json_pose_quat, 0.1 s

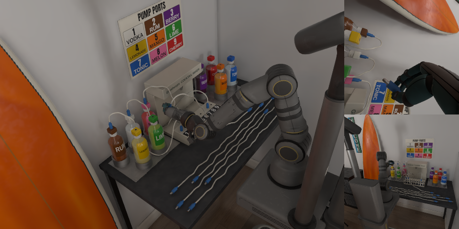R 532 117 347, 76 -61 -25, 64 59 50, 8, tips 12 28 104, 20 49 106, 5 47 105. Base. Camera -172 797 1072, 56 -55 -62, -75 -65 -11
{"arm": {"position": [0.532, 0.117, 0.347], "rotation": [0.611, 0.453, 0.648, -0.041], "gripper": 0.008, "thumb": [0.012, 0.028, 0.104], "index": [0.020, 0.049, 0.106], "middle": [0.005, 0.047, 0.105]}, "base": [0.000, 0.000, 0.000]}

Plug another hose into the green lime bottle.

{"arm": {"position": [0.611, 0.109, 0.359], "rotation": [0.659, 0.291, 0.688, -0.081], "gripper": 0.000, "thumb": [0.015, 0.047, 0.096], "index": [0.018, 0.037, 0.101], "middle": [0.005, 0.038, 0.100]}}
